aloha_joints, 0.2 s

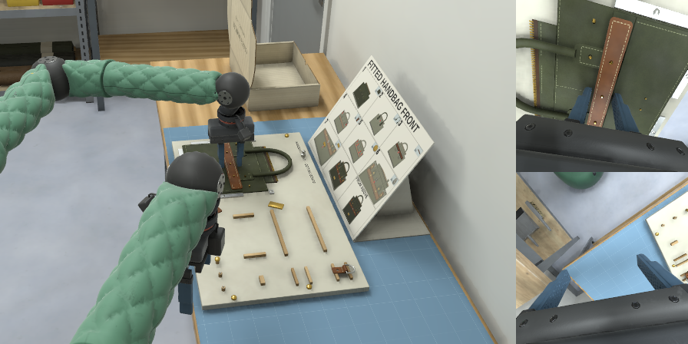R joints 109 23 -85 106 -70 97 -95, 637 75 248, 0 0 -100, 0 100 0, 110. L joints 128 97 -120 107 88 -98 123, 557 730 36, 1 0 -100, -93 -37 0, 35. Torso joints 487. Base. Camera 865 -775 1101, -13 80 -58, 98 18 4
[2.229, 1.690, -2.097, 1.863, 1.534, -1.702, 2.142, 0.32, 1.908, 0.402, -1.481, 1.853, -1.213, 1.688, -1.655, 1.00, 0.487, 0.000, 0.000, 0.000]

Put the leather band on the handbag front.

[2.231, 1.688, -2.085, 1.863, 1.538, -1.714, 2.143, 0.32, 1.908, 0.402, -1.481, 1.853, -1.213, 1.688, -1.655, 1.00, 0.487, 0.000, 0.000, 0.000]
